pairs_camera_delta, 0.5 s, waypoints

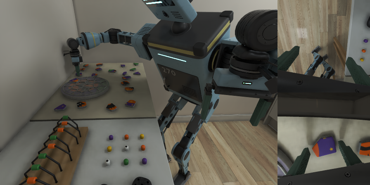R -455 -153 1135, -1 88 48, -32 -45 83, 68. L 231 63 388, -1 88 48, -98 -11 17, 110. Base. Camera 439, 1 -88 -48

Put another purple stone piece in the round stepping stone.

R: position x=+0 y=+9 z=+5 rotation rx=-0.1 ry=+0.0 rz=+0.1 | L: position x=+0 y=+0 z=+0
